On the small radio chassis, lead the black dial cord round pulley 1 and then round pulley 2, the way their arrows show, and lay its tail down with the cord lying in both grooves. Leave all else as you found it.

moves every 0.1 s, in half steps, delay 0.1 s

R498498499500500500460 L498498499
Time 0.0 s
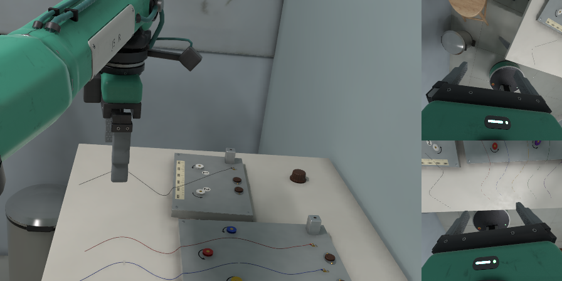C524 R477591420500600500523500403110e455546331 L449578535499600500524500403110e364535569

R498504511500510500460
R498510533500524500460 L497498500
R499522562500532500460 L495498503
R501532591500534500460 L493498508
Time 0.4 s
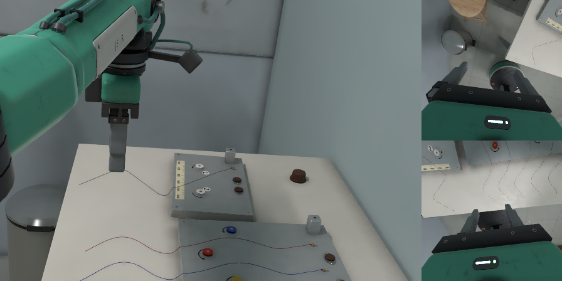C524 R477592423500600500516500401062e455546334 L449578535499600500524500403110e364535569

R499540605500536500475 L492498509
R500542608501536498500e510518608 L492498509
R498544607501536498500e502516605 L492496506
R498546604501536498500e497520608 L492496506
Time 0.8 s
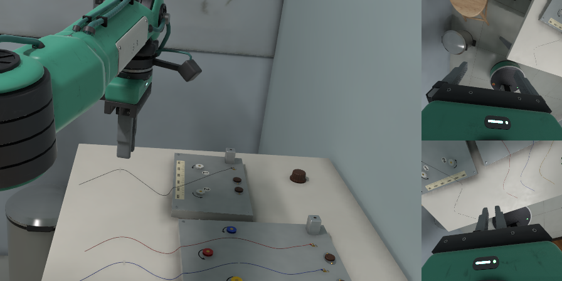C524 R478601447500600500487500401016e458550354 L448578537499600499524500403110e362536570

R499550602501536498500e491528608 L492498506
R501552601501536498500e486532609 L493496508
R500562595501536498500e480534604 L492498506
R500572589501536498500 L493498505
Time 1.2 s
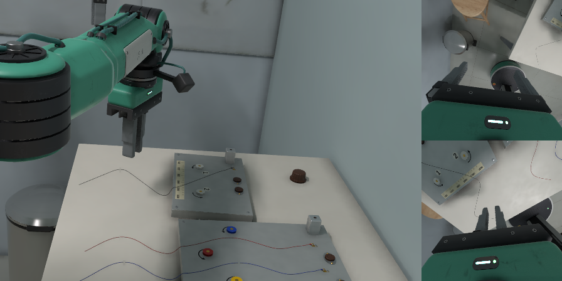C524 R478612468500600499462499408016e457554376 L447577539499600499524500403110e361536571

R501570567501536498500 L493498505
R500556537501536498500 L495496506
R500536513501526498500 L495496503
R499518502501512498500 L494496500
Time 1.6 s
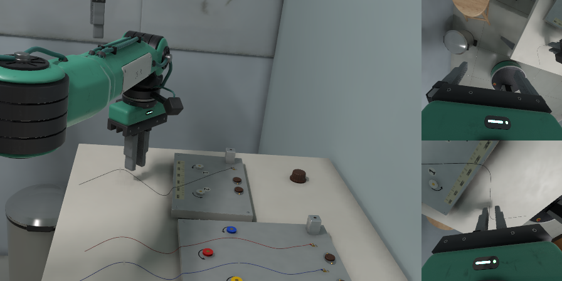C524 R478625481500600499439499420016e452562391 L446578541499600499524500403110e359537571

R498506499
hold
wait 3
R498498496
R497496495 L497496495
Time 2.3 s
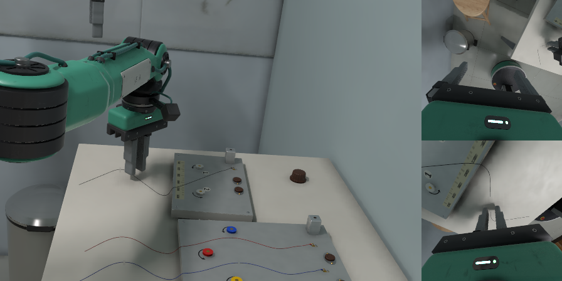C524 R478627481500600499437500422016e452564392 L446578541499600500524500403110e359537572

R497496495
hold
hold
R505506497
